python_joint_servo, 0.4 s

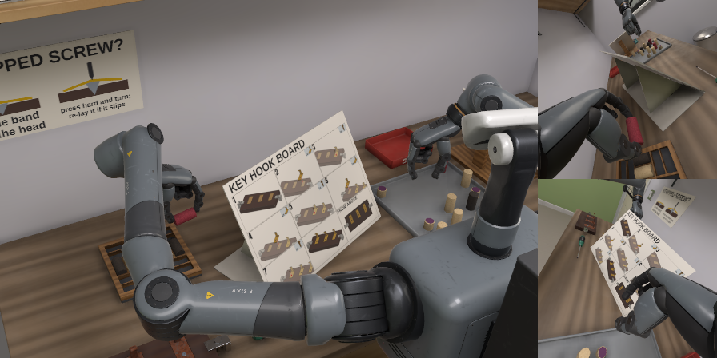R joints 20 79 3 130 110 -78 -8, 442 -208 959, -12 7 -99, 49 87 0, 20, tips 17 22 124, 26 72 125, 6 44 75, -13 40 66. L joints 47 78 -28 86 121 -85 -55, 570 339 938, 0 -9 -100, -24 97 -8, 29, tips 17 -14 123, 26 -74 125, 6 -45 63, -13 -42 57. Torso joints 519. Base. Camera -441 627 1793, 72 -35 -60, -43 -90 1
right.servo_j([0.348, 1.371, 0.048, 2.267, 1.922, -1.358, -0.132])
right.gripper.move(0.020)
right.move_thumb(0.017, 0.022, 0.124)
right.move_index(0.026, 0.072, 0.125)
right.move_middle(0.006, 0.044, 0.075)
right.move_ring(-0.013, 0.040, 0.066)
left.servo_j([0.829, 1.354, -0.481, 1.508, 2.113, -1.484, -0.964])
left.gripper.move(0.029)
left.move_thumb(0.017, -0.014, 0.123)
left.move_index(0.026, -0.074, 0.125)
left.move_middle(0.006, -0.045, 0.063)
left.move_ring(-0.013, -0.042, 0.057)
torso.move(0.519)
base.move(0.000, 0.000, 0.000)

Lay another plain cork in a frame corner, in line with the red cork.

right.servo_j([-0.087, 1.282, 0.287, 2.377, 1.816, -1.348, -0.475])
right.gripper.move(0.019)
left.servo_j([0.713, 1.349, -0.514, 1.543, 2.033, -1.418, -1.074])
left.gripper.move(0.014)
left.move_thumb(0.019, -0.025, 0.122)
left.move_index(0.025, -0.064, 0.123)
left.move_ring(-0.013, -0.041, 0.058)
torso.move(0.517)
